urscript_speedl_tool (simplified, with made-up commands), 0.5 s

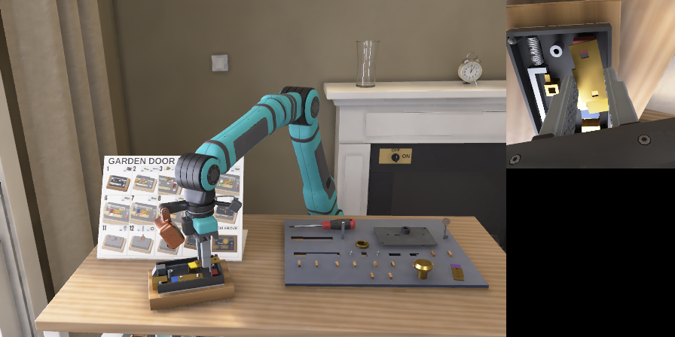R -136 579 1005, 0 100 0, 39 0 -92, 27. Camera 681, -1 33 94, 100 3 0

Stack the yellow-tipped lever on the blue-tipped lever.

speedl(in_tool([-0.052, -0.012, 0.041, -0.01, 0.01, 0.17]), a=5)
rq_move(255)
